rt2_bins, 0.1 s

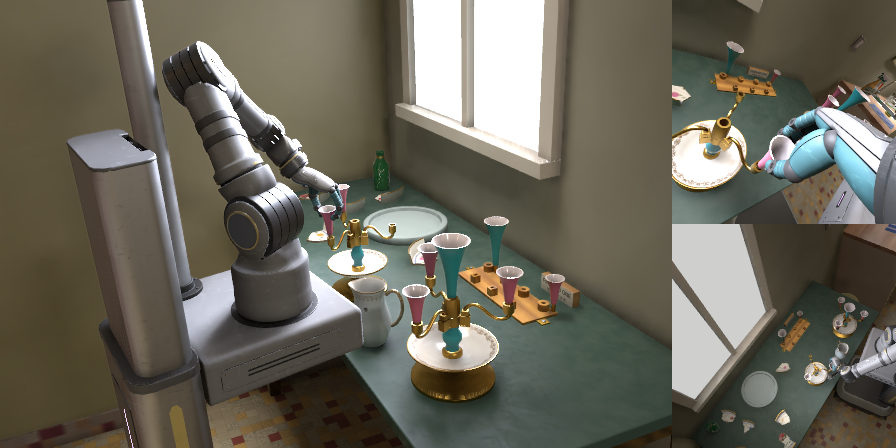R 308 250 224, 15 8 -99, 50 -87 0, 19, tips 13 23 104, 21 53 105, 6 55 105. Base. Camera -328 -958 761, 44 81 -38, 86 -50 -7

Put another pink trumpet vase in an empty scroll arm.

0 128 128 128 128 128 128 242 128 128 128 128 128 128 128 128 128 128 128 128
